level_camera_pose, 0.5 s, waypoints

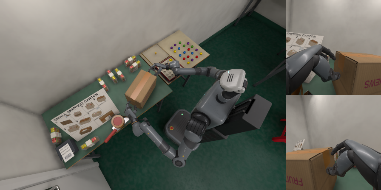R 55 1024 660, -71 49 -51, -71 -48 52, 28, tips 17 16 124, 26 77 125, 6 44 75, -13 40 67. L -115 1028 356, 7 51 86, 81 48 -35, 27, tips 17 -16 123, 26 -77 125, 6 -43 75, -13 -40 67. Base. Camera 1968, -2 92 40, 100 2 0
R514756415429549449429452552028t500500500i500500500m500500500r500500500 L471757339507551586581548465027t500500500i500500500m500500500r500500500 B500500500

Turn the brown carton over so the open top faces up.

R512756412430544443428453551028 L473757341514545588580547464027r500500501
